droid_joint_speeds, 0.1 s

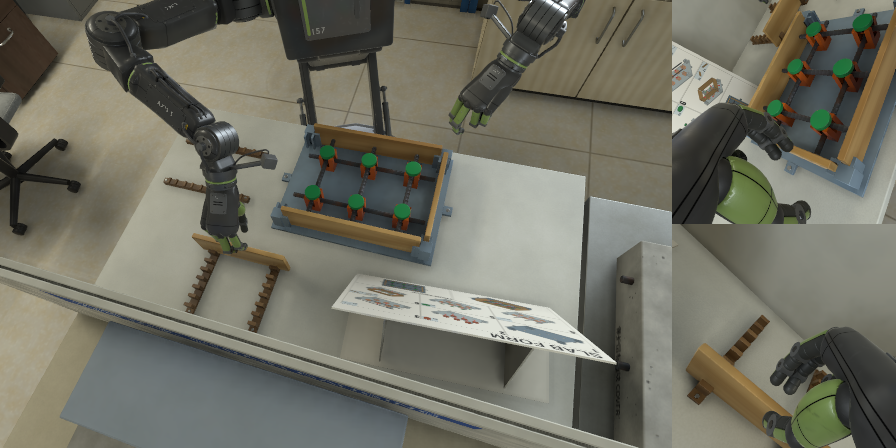R joints 114 47 -122 98 68 -58 74, 578 -269 122, 1 0 -100, 97 -25 1, 24, tips 15 27 125, 24 66 125, 6 66 125, -10 40 66, -22 39 59. L joints 66 72 -45 116 104 -77 -19, 405 255 192, 1 0 -100, -49 87 0, 49, tips 15 -15 124, 24 -79 125, 6 -78 125, -10 -40 66, -22 -40 60. Torso joints 349. Base. Camera 976 -29 916, -45 -4 -89, 10 99 -9

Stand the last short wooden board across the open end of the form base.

[-0.10, 0.04, -0.02, -0.07, -0.15, -0.07, 0.37, 0.75, 0.000, 0.000, 0.000, 0.000, 0.000, 0.000, 0.000, 0.000, 0.000, 0.000, 0.000, 0.000, 0.000, 0.000, 0.000, 0.00, 0.00, 0.00, 0.00, 0.00, 0.00, 0.00, 0.49, 0.000, 0.000, 0.000, 0.000, 0.000, 0.000, 0.000, 0.000, 0.000, 0.000, 0.000, 0.000, 0.000, 0.000, 0.000, 0.000, 0.000, 0.000, 0.00]
